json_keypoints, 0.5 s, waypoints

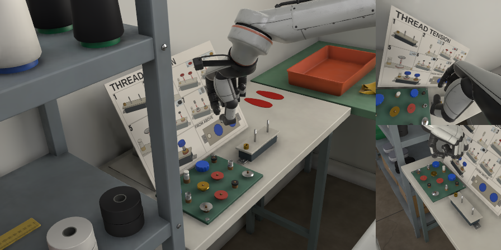R 553 117 162, 0 0 -100, 86 -51 0, 12, tips 24 43 155, 25 90 156, 9 62 105, -14 57 94, -30 56 85. Base. Camera -41 831 656, 62 -62 -48, -72 -69 -5
{"arm": {"points": [552.7, 117.4, 281.7, 539.5, 125.3, 161.6, 566.8, 109.2, 161.7], "thumb": [24.1, 42.9, 154.9], "index": [24.9, 90.2, 156.2], "middle": [9.0, 61.6, 105.2], "ring": [-13.8, 57.1, 94.2], "little": [-30.3, 55.6, 84.9]}, "base": [0.0, 0.0, 0.000]}

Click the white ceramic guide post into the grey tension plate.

{"arm": {"points": [565.0, 227.3, 208.0, 554.6, 238.3, 87.9, 576.9, 215.8, 88.1], "thumb": [24.2, 42.9, 155.0], "index": [24.9, 90.2, 156.1], "middle": [8.9, 61.7, 105.4], "ring": [-14.7, 57.1, 93.9], "little": [-30.3, 55.9, 85.1]}, "base": [0.1, -0.1, 0.000]}
